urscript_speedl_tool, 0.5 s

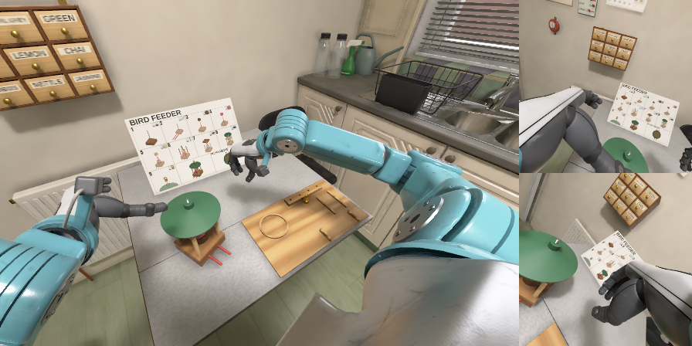R -46 392 453, -9 99 12, -77 -15 62, 24, tips 15 27 124, 22 66 125, 4 66 125. L -231 283 270, 34 55 76, 91 0 -41, 96, tips 15 23 116, 21 -117 117, 4 -117 118. Base. Head -45 41. Camera 1368, 0 65 76, 100 0 0

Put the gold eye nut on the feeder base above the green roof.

speedl(in_tool([-0.166, -0.102, 0.115, -0.13, -0.07, 0.45]), a=5) # right
rq_move(192) # right
set_thumb([0.000, 0.000, 0.000]) # right
set_index([0.000, 0.000, 0.000]) # right
set_middle([0.000, 0.000, 0.000]) # right
speedl(in_tool([-0.169, 0.022, 0.139, 0.17, 0.00, -0.10]), a=5) # left
rq_move(0) # left
set_thumb([0.000, 0.000, 0.000]) # left
set_index([0.000, 0.000, 0.000]) # left
set_middle([0.000, 0.000, 0.000]) # left
set_base([0.000, 0.000, 0.000])
set_head([0.00, 0.00])
